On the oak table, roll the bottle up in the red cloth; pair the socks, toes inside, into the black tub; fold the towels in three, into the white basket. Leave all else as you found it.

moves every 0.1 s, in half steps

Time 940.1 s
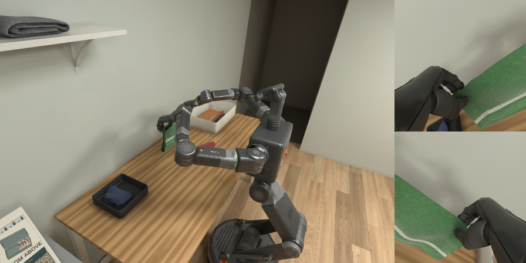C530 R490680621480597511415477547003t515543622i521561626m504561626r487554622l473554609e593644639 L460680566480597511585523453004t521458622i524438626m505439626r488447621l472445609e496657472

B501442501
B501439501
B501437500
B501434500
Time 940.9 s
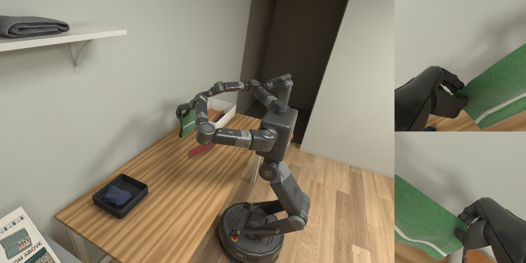C530 R515680668480597511415477547003t515543622i521561626m504561626r487554622l473554609e618644687 L485680613480597511586523453004t521458622i524438626m505439626r488447621l472445609e522657519

B501428500
B502427501
B502428501
B501428500
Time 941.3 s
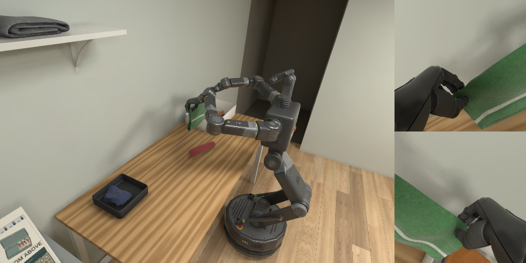C530 R530680695480597511414477547003t515543622i521561626m504561626r487554622l473554609e632644714 L499680640480597511586523453004t521458622i524438626m505439626r488447621l472445609e537657546

B501430500
B501431500
B501432501
B501435501
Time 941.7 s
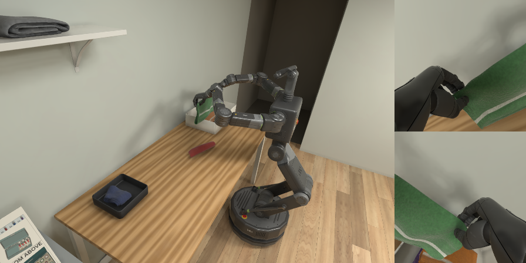C530 R544681721480597511414477547003t515543622i521561626m504561626r487554622l473554609e646644740 L513680666480597511586523453004t521458622i524438626m505439626r488447621l472445609e550657571

B501436500
B501439500
B501442500
B501446501
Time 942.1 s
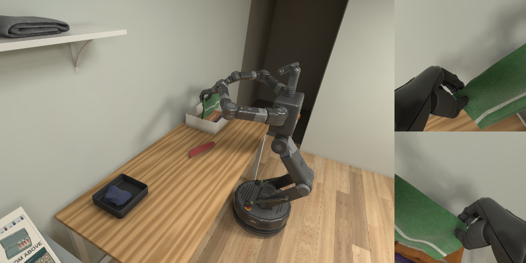C530 R556681744480597511414477547003t515543622i521561626m504561626r487554622l473554609e658645763 L525680689480597511586523454004t521458622i524438626m505439626r488447621l472445609e563657594

B501449500
B501452500
B500457500
R500496496 B500461501
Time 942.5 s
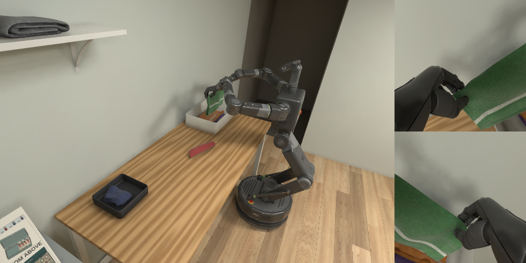C530 R565681762480597511414478546003t515543622i521561626m504561626r487554622l473554609e667645780 L535680707480597511586523454004t521458622i524438626m505439626r488447621l472445609e572657612

B501465500
B501469500
B500475500
B500480500
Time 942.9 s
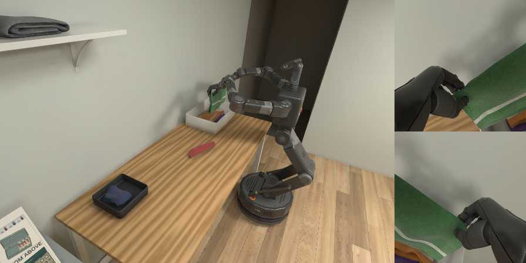C530 R571681774480597510414478546003t515543622i521561626m504561626r487554622l473554609e673644792 L541680719480597511586523454004t521458622i524438626m505439626r488447621l472445609e579657624

B500485500
B500490500
B500495500
hold
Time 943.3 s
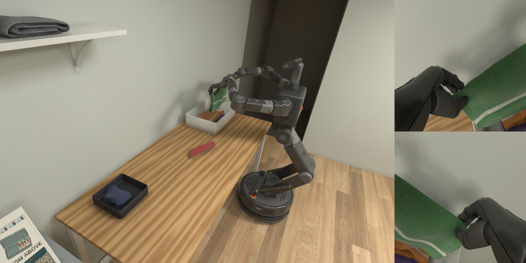C530 R574680778480597511414477546003t515543622i521561626m504561626r487554622l473554609e676644796 L544680723480597511586523454004t521458622i524438626m505439626r488447621l472445609e581657628

hold
hold
hold
hold
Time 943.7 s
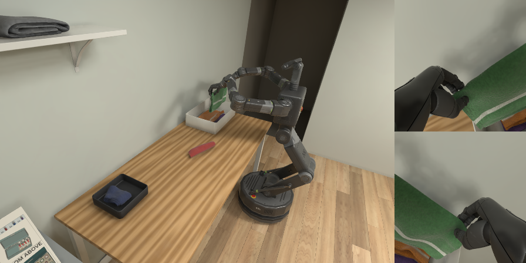C530 R573680777480597511414478546003t515543622i521561626m504561626r487554622l473554609e676644796 L543680722480597511586523454004t521458622i524438626m505439626r488447621l472445609e581657628

hold
R502506504 L502506504
R502516508 L502516508
R504526514 L502528514
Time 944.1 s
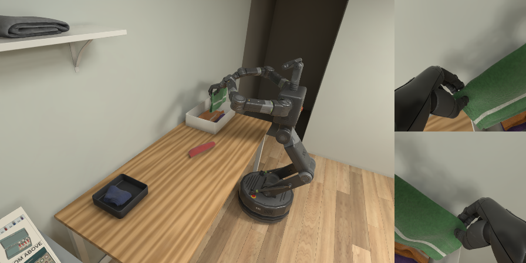C530 R573681778480597511414477546003t515543622i521561626m504561626r487554622l473554609e676645797 L543681723480597511586523454004t521458622i524438626m505439626r488447621l472445609e581657629

R504530516500502500500 L502530516
R504534518 L504536518498502498500
R504538516498502498500 L504538518
R504540516 L502538516
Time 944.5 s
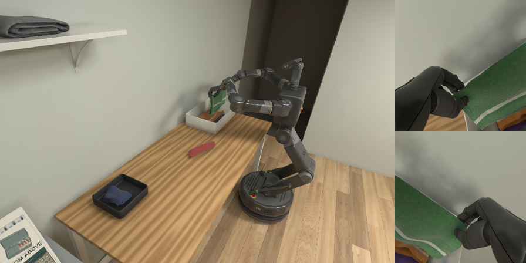C530 R574689781481598510415478547003t515543622i521561626m504561626r487554622l473554609e677649798 L544689727481598510585521453004t521458622i524438626m505439626r488447621l472445609e581661631

R502540514 L500538512
R500540510500500498500 L500538508500500498500
R500538506e496514500 L500540506
R500540502500500498500e498512500 L500542504498500496500
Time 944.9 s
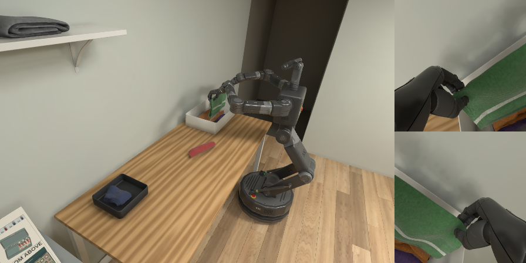C530 R574697784482598510414480547003t515543622i521561626m504561626r487554622l473554609e677653799 L543697729482598510586520453004t521458622i524438626m505439626r488447621l472445609e580665633

R500542502498500498500 L500544502
R500544502 L498544502
R500544504498500498500 L498544502500500498500
R498540502 L498540504e500514506
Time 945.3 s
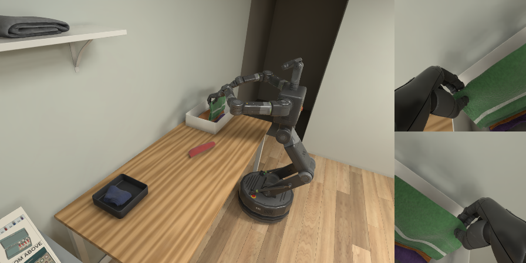C530 R573706784484598509414482548003t515543622i521561626m504561626r487554622l473554609e676656799 L543706730484598509586518453004t521458622i524438626m505439626r488447621l472445609e581669634

R496538502500500498500 L496536502
R490534506 L492534506
R484530510 L484532508
R478526510 L478530512
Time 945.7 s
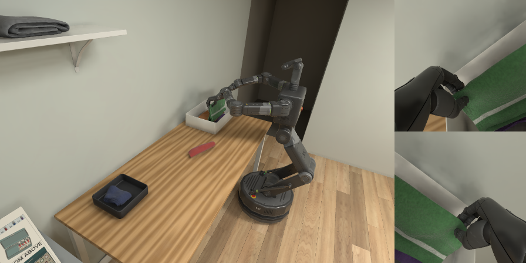C530 R571713786485598509414482547003t515543622i521561626m504561626r487554622l473554609e674660798 L541713731484598509586518452004t521458622i524438626m505439626r488447621l472445609e581672636

R474526513e478510486 L474526513
R474524513 L474524513500500500500
R476524513 L476524513
R478522512 L476522511
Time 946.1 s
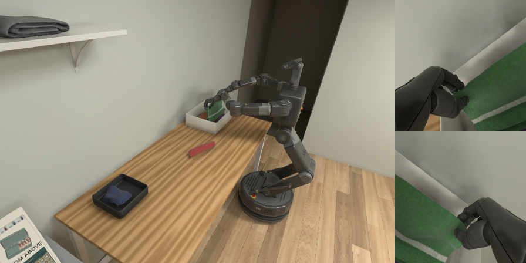C530 R566718788485598508414483548003t515543622i521561626m504561626r487554622l473554609e671663796 L536718734485598508586517453004t521458622i524438626m505439626r488447621l472445609e582674640

R478520512 L478518510
R480516510 L480516510
R484514508 L484514508
R490508504 L492508504
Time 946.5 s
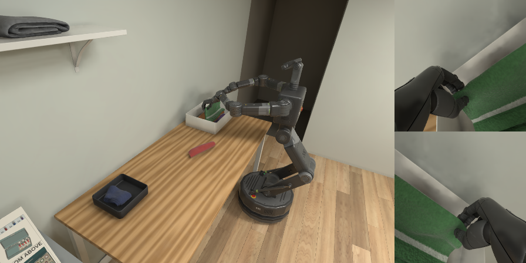C530 R562722791485598508414483547003t515543622i521561626m504561626r487554622l473554609e667665794 L532722736485598508586518453004t521458622i524438626m505439626r488447621l472445609e582676643

hold
hold
hold
hold
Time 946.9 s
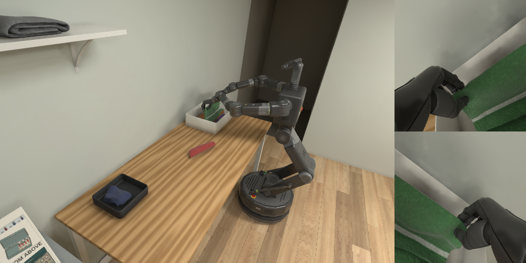C530 R562723791485598508414483547003t515543622i521561626m504561626r487554622l473554609e667666793 L531723736484598509586518453004t521458622i524438626m505439626r488447621l472445609e582676644

hold
hold
R502496498 L500498498
hold
hold
R502496498
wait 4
R496504502 L496504502
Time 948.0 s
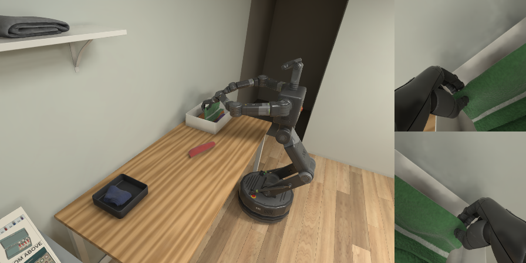C530 R562723791485598509414482548003t515543622i521561626m504561626r487554622l473554609e667666793 L531723736484598509586518453004t521458622i524438626m505439626r488447621l472445609e582676644

R490512506 L488512504
R482522508 L482520508
R478524510500500502500 L478524510
R476528513 L478526512500500502500
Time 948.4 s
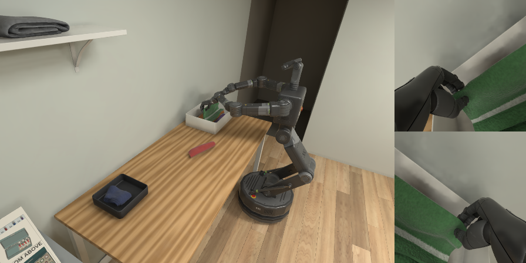C530 R558726793485598508414483548003t515543622i521561626m504561626r487554622l473554609e664668791 L528726738485598509586518452004t521458622i524438626m505439626r488447621l472445609e583678647

R476528513502500502500 L476528513
R476528511502500502500 L478530512
R478530510 L478530512502500502500
R480528512 L480530510
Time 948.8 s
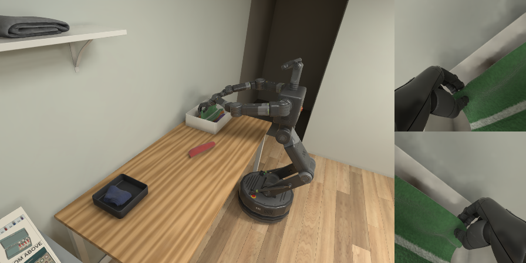C530 R553732795484598509414481547003t515543622i521561626m504561626r487554622l473554609e660673787 L523733741484598509586518453004t521458622i524438626m505439626r488447621l472445609e585681652

R482530510502502502500 L482530508e513510532
R484530510502502504500 L482530508502500502500e515508534
R484532506 L482528508
R484530508 L484530508
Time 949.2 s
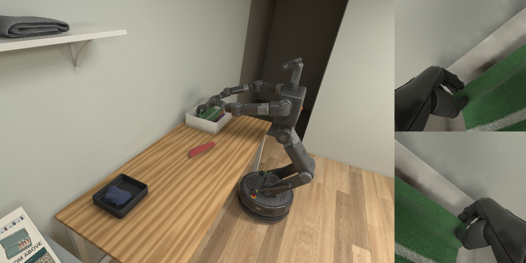C530 R550739798483598510414480548003t515543622i521561626m504561626r487554622l473554609e657677783 L519739743483598510586520453004t521458622i524438626m505439626r488447621l472445609e588683658

R484528506 L486530506500500502500
R488524506 L488526506
R492520504502500502500 L490518504
R498512502 L496510502502500502500
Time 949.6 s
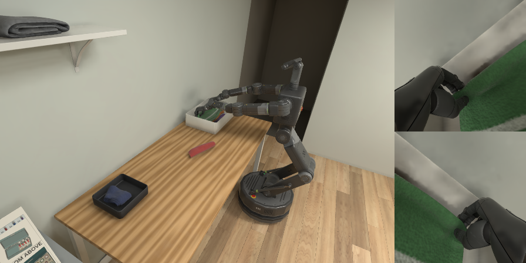C530 R547744799482598510414480548003t515543622i521561626m504561626r487554622l473554609e653681777 L516744744482598510586520453004t521458622i524438626m505439626r488447621l472445609e591685665

hold
hold
hold
hold
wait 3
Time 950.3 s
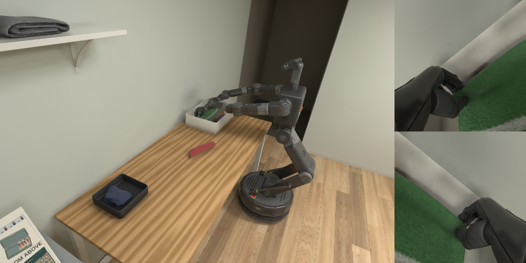C530 R547745799482598510415479548003t515543622i521561626m504561626r487554622l473554609e653681777 L516745745482598510586521453004t521458622i524438626m505439626r488447621l472445609e592686665

L504496496
hold
hold
L504498498
Rt506535479 Lt500467481i495525489m500514493
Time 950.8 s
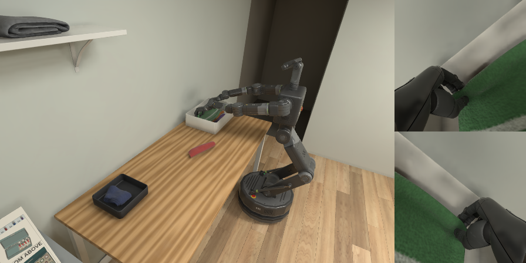C530 R547745799482598510415479548003t515543622i521561626m504561626r487554622l473554609e653681777 L516745744482598510586521453004t521458622i524438626m505439626r488447621l472445609e591686665

R502498500t504527486i498477491m501488495r500499499l500502500 Lt499474487i496521492m500512495
R500496500t501508497i499489496m501494498r500503499l499505500 L502496498t498477489i495518493m500511495
Rt500494502i501497499m500498499r500505499l499507500 Lt495483493i493515495m500508497r500499500l500499500
Rt501492502i503498499m500499499r501505500l500506500 Lt495497499i496508497m500503498r500495500l500495500
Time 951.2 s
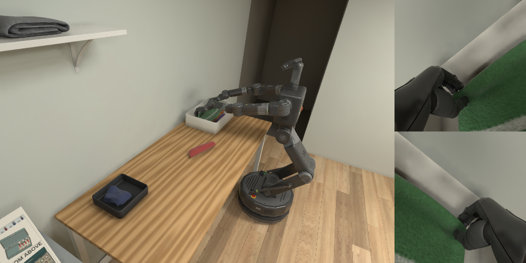C530 R546745800482598510415479548008t515538624i521562626m504561626r487558621l472559609e652682776 L516745744482598510586521453004t520459623i522438626m504441626r488447621l472445609e591686665

R502496498t500490502i501499499m500500499r501506500l500506500 L502496500t495508501i499502499m500498499r500492500l499492500
R500496498500500502500i500498499r500502500l500503500 L500496500500500502500t495508502m500499499l500493500
Rt500491500i500502499m501503499r500504500l500505500 L500494500t494511501i500499499m500496499r500493500l500493500
R502496498t500494500i500501499m500502500r500501500l500502500 Lt496508501i499499500r500496500l501496500
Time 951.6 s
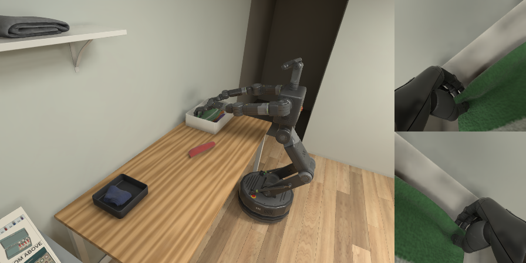C530 R546745800481598510415479548018t515529625i521561625m504562625r488562622l472564609e652682776 L515745745481598510585522453016t515469624i521437625m504438625r488438621l472436609e592686666

R502496498t500492499i500505499m500505500r500505500l500505500 L502494498t497509500i499495500m500494500r500495500l500495500
R502494500i500504500m500503500r500503500 L502496498i500498500m500497500r500497500l500497500
R500494500502500502500t500492499i500506500m500505500r500505500l500505500 L500494498502500502500t499508500i500496500m500496501r500495500l500495500
Ri500504501m500504500r500504500l500504500 Lr500497500l500497500
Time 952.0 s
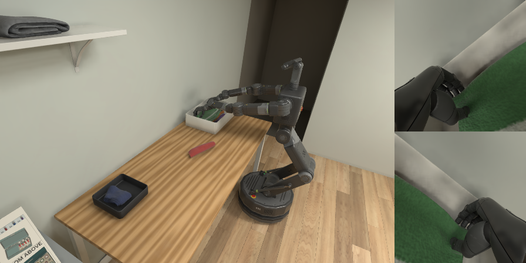C530 R545744800481597511415478547030t515522624i521567625m504567625r488567622l472569609e652682776 L515744745480597511585522453029t513477624i521434626m504433625r488433621l472431609e592686666

R500492498502500502500t500494500i500504500m500504500r500505500l500504500 L502492498t500507499i500495500m500496500r500495500l500495500
R502490498502500504500t500494500i500505500m500505500r500505500l500505500 L502492500502500504500t501504500i500497500r500497500l500497500
R502488498502500506500 L502488500502500506500t501505500i500496500m500496500r500496500l500496500
R502486500502500506500t500495500i500504500m500504500r500504500l500505500 L502486498504500508500t502500500i500496500m500496500r500496500l500496500
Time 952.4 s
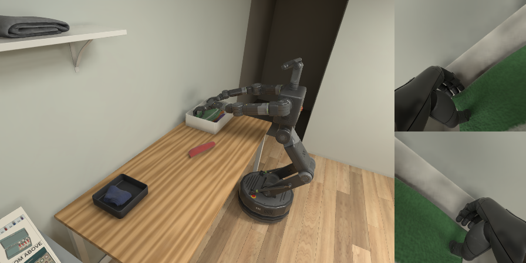C530 R545743800478597512415475547041t515517623i521572625m504572625r488572622l472574609e653681777 L515743745478597512585525453039t514483624i521429626m504429625r488428621l472426609e591686665

R502482500504500508500 L502482498504500506500i500496500m500496500r500496500l500496500
R502478500504500508500t500497501i499504500m500504500r500504500l501504500e504488512 L500480496504500506500t501499500i500496500m500497500r500497500l500497500
R502478498504500506500t500501501 L502478498504500506500t500501500i500497500m500497500r500497500l500497500
R502476500502500506500m500503500r500503500l500502500 L502476498502500506500i500497500m500497500r500497500l500497500
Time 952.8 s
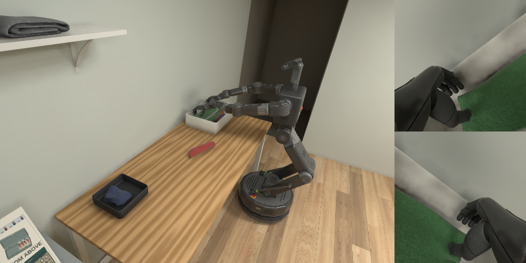C530 R545739800474596514417470547047t515515624i521576625m504576625r488577622l473579610e654679779 L514740745474595515584530454043t515482624i521424626m504425625r488424622l472422609e590685662

R504472498502500504500 L504470496502500506500
R506464498502500504500i500501500m500501500l500502500 L506464496t500502500i500498500m500498500r500498500l500498500
R510458496502500504500m500501500r500501500l500501500 L508458494502500504500
R514452494502500504500t500499500i500502500m500501500r500501500l500502500 L510452492m500499500r500499500l500498500
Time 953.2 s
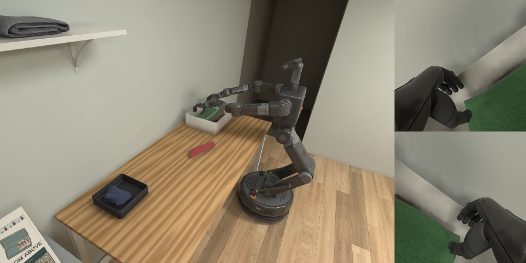C530 R545733800471594516418467546047t515516624i521577625m504578625r488578622l472580610e656676782 L515733745471595516583533454047t515484624i521422626m504422625r488422621l472420609e588683658

R516446494m500501500 L512448490502500502500i500499500m500499500r500499500l500499500e485474474
R516444494t500498500i500502500m500502500r500502500 L514444490502500502500t500502500i500499500m500498500r500498500l500499500
R518446492e512466518 L516444490m500499500
R518448490t500498500i500502500m500502500r500502500l500501500 L518448490i500498500m500498500r500498500l500498500
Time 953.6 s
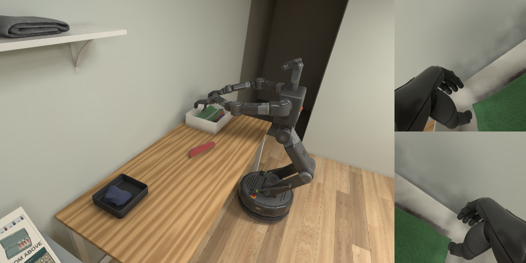C530 R548723799471594516418466546050t515514624i521579625m504579625r487580622l472581610e660671787 L517723743470594516582534455049t515486624i521421626m504421625r488420621l472419609e585679652

R520450490 L520450488m500499500
R524454489t500498500m500501500r500502500l500502500 L522454486498500498500t500502500i500498500m500498500
R530454487498500496500t500499500m500501500r500501500 L528454483498500494500m500499500r500499500
R534454483496500492500t500498500i500502500m500502500r500502500l500502500 L532454479496500492500i500498500m500498500r500498500l500498500
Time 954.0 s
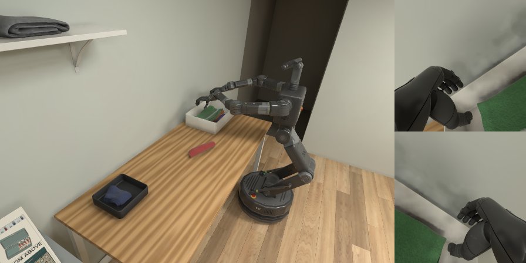C530 R553714797472595516417468546053t515513624i521580625m504581625r487581622l472583610e664665791 L521715740472595515583532454053t514487624i521419626m504419625r488419621l472417609e583674647

R538452481494500488500t500499500r500501500 L535452477494500490500m500499500
R540454479494498488500t500498500r500502500l500502500e520462514 L537452475494500488500t501502500i500498500m500498500r500498500
R542456479494500488500m500501500 L539456477494500488500m500499500
R542458479494500488500t500498500i500502500m500502500r500502500 L539458477494500488500t500502500m500498500r500498500l501499500e496468482
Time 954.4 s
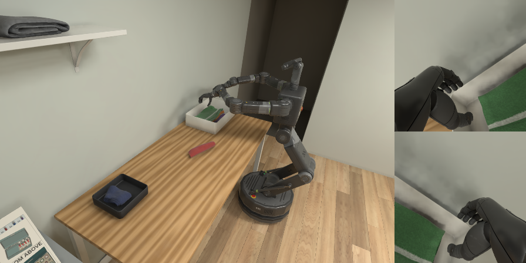C530 R560706793479597512415476547056t515511624i521582625m504582625r487583622l472586610e668658794 L529706736479597512585524453056t515489624i521417626m504417625r487417621l472415609e582669642

R540462479494500486500r500501500 L537462477492502488500i500499500m500499500r500499500
R536466481494500488500t500498500r500502500l501501500 L533464477494500488500t500502500i500498500m500498500r500498500l500498500
R532468485494500490500t500499500m500501500r500501500 L530470481494500488500m500499500r500499500
R526474487496500492500 L526476485496500490500
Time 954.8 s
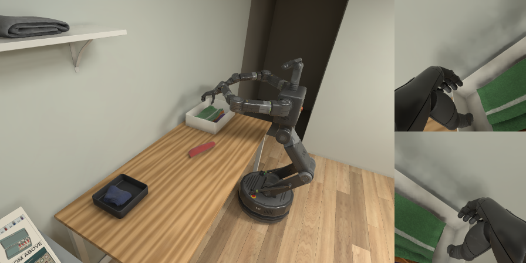C530 R567700790486599508414484548060t515510624i521584625m504584625r487585622l473587610e672654796 L535700732486599508586516452060t515491624i521416626m504416625r487415621l472413609e581665639

R516482492498500494500 L516484492
hold
hold
hold
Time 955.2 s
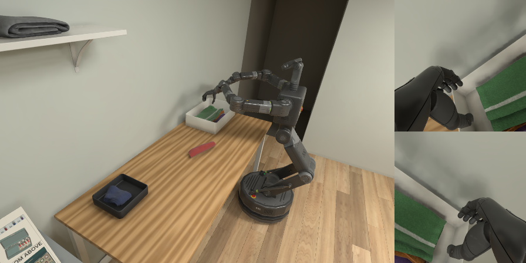C530 R568699789488599507413486548060t515510624i521584625m504584625r487585622l473587610e672653796 L536699732488599507587514452060t515491624i521416626m504416625r487415621l472413609e581663639

L502498498
R512496494t500497500i500503500m500503500r500503500l500503500 L510496490t500503500i500497500m500497500r500497500l501498500
R532494485 L526494477
R551492477t500495500i500505500m500505500r500505500l500504499e536490519 L543492461t500505500i500495500m500495500r500495500l501497499
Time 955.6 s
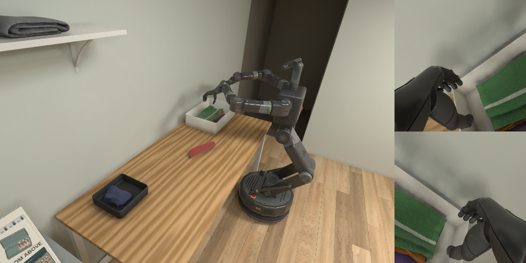C530 R571699788488599507413486548065t515507625i521586625m504587625r487587622l473589609e674653797 L539699729488599507587514452065t515493624i521413626m504413625r487413621l473411609e581663637

R565490469t500496500i500504500m500504500r500504500l500503499e545488523 L557490451m500496500r500496500l500497499
R575488466t500495500i500505500m500504500r500504500l500503499e547490523 L565488443t500504500i500496500m500496500r500496500l499496499
R581490462t500495500i500504500m500504500r500504500l500504499e551490523 L569488440t500504500i500496500m500496500r500496500l499494498
R583492462t500495500i500504500m500504500r500504500l500504499 L571492440t500505500i500496500m500496500r500496500l499495498
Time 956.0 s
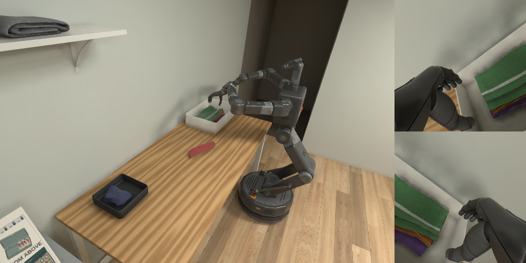C530 R585697781487599507414485548076t515502625i521592625m504592625r487592622l473593608e683650802 L551697718487599507587515452075t515498624i521408626m504408625r487408622l472407608e581663625

R581494462t500495500i500505500m500505500r500505500l500504498 L569492440t500505500i500495500m500495500r500495500l500495498
R577498466t500496500m500504500r500504500 L565496443t500504500e507496448
R573500468t500496500i500504500m500504500r500504500l500504498e542498515 L561500445t500504500i500496500m500496500r500496500l500496498e509494450
R575506468500500500500t500496500i500504500m500505500r500504500l500503499e542500513 L561508445t500504500i500496500m500496500r500496500l500496498e511496450
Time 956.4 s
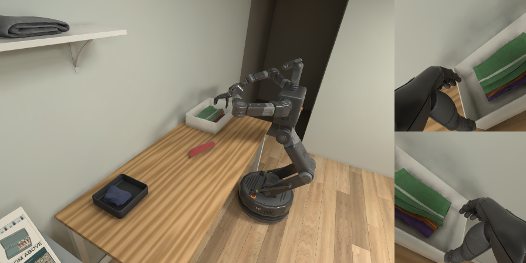C530 R600697775487599507414485548086t515496625i521597625m504597625r487597622l472598605e692650805 L563697708487599507587514452085t515503624i521403626m504403625r487403622l473403606e582663615

R575508468i500504500r500504500e542500513 L561508445500500502500t500504500m500496500r500496500
R575518470500500500500t500496499i500504500m500504500r500505500l500503499e542506513 L561518443t500504500i500496500m500496500r500496500l499495498
R573518472500500502500t500497500 L561518445500500502500m500497500r500497500
R569520472t500496499i500503500m500504500r500504500l500503498 L557520447t500504499i500497499m500496500r500496500l500496498
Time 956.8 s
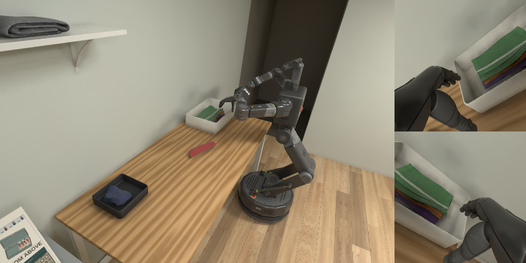C530 R614700769486599508414484548095t515492624i521602625m504601625r487603622l473600605e700651807 L574700697486599508586516452095t515508624i521398625m504399625r487398622l472399604e584664605

R565518475502500502500i500502500 L553518451502500502500
R559518477t500497499i500503499m500504500r500503500l499504498 L547518457t500504499i500496499m500495500r500496500l500497498
R552514481r500502500 L541516463
R536510485 L529510473500500500500
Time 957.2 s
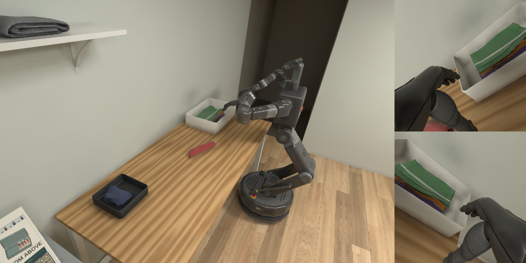C530 R624703765485598509414483548096t515489623i521603625m504605625r487606622l472602603e706654809 L582703690485598509586517452096t515512623i521394624m504394625r487394622l472398603e587666598

R518504494500500500500l500502499
L504500496
hold
hold
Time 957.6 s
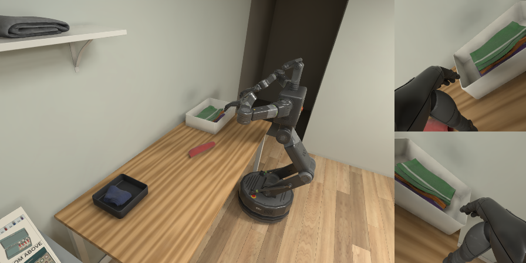C530 R626704765485598509414483548096t515488623i521602625m504606625r487606622l472604602e707654809 L584704688485598509586517452096t515512623i521394624m504393625r487393622l473398604e588666596

hold
R502498498 L502498500
hold
L500498502
hold
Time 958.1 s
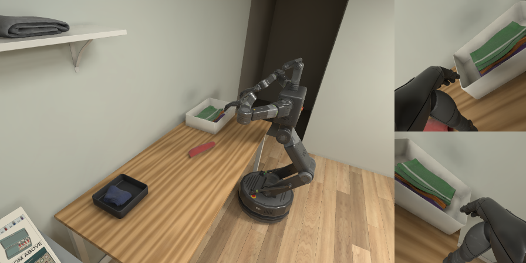C530 R626704764485598509414483548096t515488623i521602625m504606625r487606622l472604602e707654809 L584704688485598509586517452096t515512623i521394624m504393625r487393622l473398604e588666597

hold
hold
hold
hold
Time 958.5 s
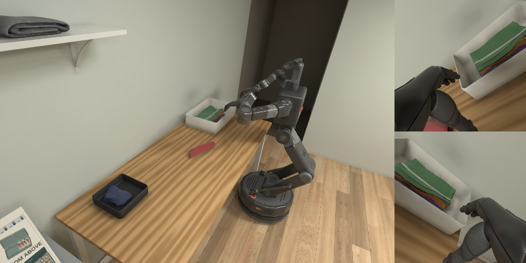C530 R626704764485598509414483548096t515488623i521602625m504606625r487606622l472604602e707654809 L584704688485598509586517452096t515512623i521394624m504393625r487393622l473398604e588666597

hold
hold
hold
